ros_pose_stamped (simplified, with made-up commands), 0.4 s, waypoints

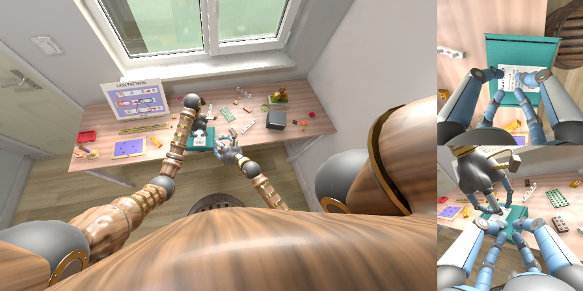R 488 -103 904, 83 36 -44, -17 -58 -80, 22, tips 0 -21 179, 20 0 179, 0 21 179, -21 0 179. L 613 -1 852, 0 0 -100, -81 -59 0, 41, tips 0 27 179, 34 2 182, -2 -34 181, -27 0 179. Base. Camera 94 -15 1711, 42 -9 -90, -22 -98 0
right_pose: {position: {x: 0.4885, y: -0.1035, z: 0.9037}, orientation: {x: -0.799, y: 0.281, z: -0.390, w: 0.360}}
right_gripper: {position: 0.0217}
right_thumb: {thumb_x: 0.0000, thumb_y: -0.0206, thumb_z: 0.1793}
right_index: {index_x: 0.0204, index_y: -0.0004, index_z: 0.1792}
right_middle: {middle_x: -0.0003, middle_y: 0.0206, middle_z: 0.1785}
right_ring: {ring_x: -0.0212, ring_y: -0.0003, ring_z: 0.1788}
left_pose: {position: {x: 0.6125, y: -0.0012, z: 0.8521}, orientation: {x: -0.892, y: 0.451, z: -0.001, w: 0.001}}
left_gripper: {position: 0.0414}
left_thumb: {thumb_x: 0.0000, thumb_y: 0.0275, thumb_z: 0.1789}
left_index: {index_x: 0.0340, index_y: 0.0024, index_z: 0.1816}
left_middle: {middle_x: -0.0022, middle_y: -0.0335, middle_z: 0.1807}
left_ring: {ring_x: -0.0265, ring_y: -0.0002, ring_z: 0.1788}
base: {forward: 0.0000, left: 0.0000, turn_left: 0.000}

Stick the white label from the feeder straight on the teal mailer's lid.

right_pose: {position: {x: 0.4880, y: -0.1034, z: 0.9037}, orientation: {x: -0.799, y: 0.281, z: -0.390, w: 0.360}}
right_gripper: {position: 0.0212}
right_thumb: {thumb_x: 0.0000, thumb_y: -0.0204, thumb_z: 0.1792}
right_index: {index_x: 0.0208, index_y: -0.0003, index_z: 0.1785}
right_middle: {middle_x: 0.0000, middle_y: 0.0211, middle_z: 0.1791}
right_ring: {ring_x: -0.0210, ring_y: -0.0005, ring_z: 0.1789}
left_pose: {position: {x: 0.5981, y: 0.0014, z: 0.8494}, orientation: {x: -0.892, y: 0.451, z: 0.001, w: 0.001}}
left_gripper: {position: 0.0421}
left_thumb: {thumb_x: 0.0000, thumb_y: 0.0308, thumb_z: 0.1789}
left_index: {index_x: 0.0306, index_y: -0.0003, index_z: 0.1788}
left_middle: {middle_x: -0.0003, middle_y: -0.0305, middle_z: 0.1790}
left_ring: {ring_x: -0.0308, ring_y: -0.0002, ring_z: 0.1790}
